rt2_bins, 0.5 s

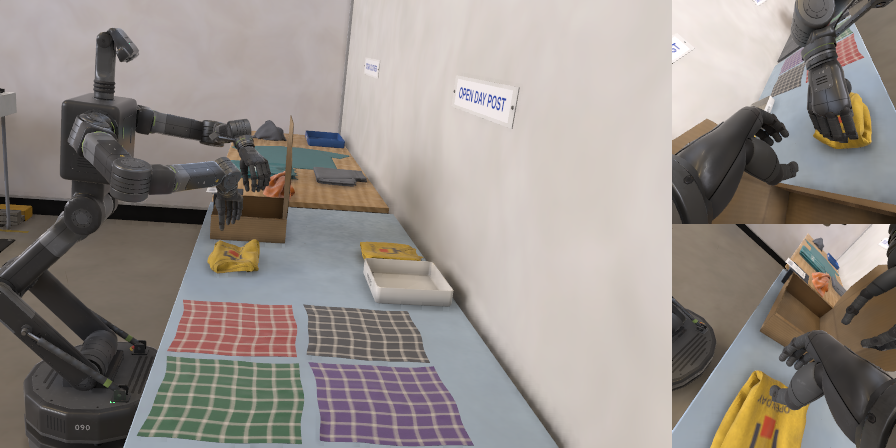R 417 -177 101, 1 5 -100, 7 100 5, 41, tips 15 19 124, 21 75 125, 4 75 125, -13 76 122, -27 77 110. L 496 -82 200, 10 -20 -97, -46 86 -22, 41, tips 15 -19 124, 21 -75 125, 4 -75 125, -13 -76 122, -28 -78 110. Base. Camera 531 -2074 674, 12 95 -28, 99 -10 10

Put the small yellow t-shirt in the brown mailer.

0 127 129 121 112 130 128 145 128 128 128 128 128 128 128 128 128 128 128 128 128 128 128 142 95 94 130 128 81 145 128 128 128 128 128 128 128 128 128 128 128 128 128 128 128 128 128 128
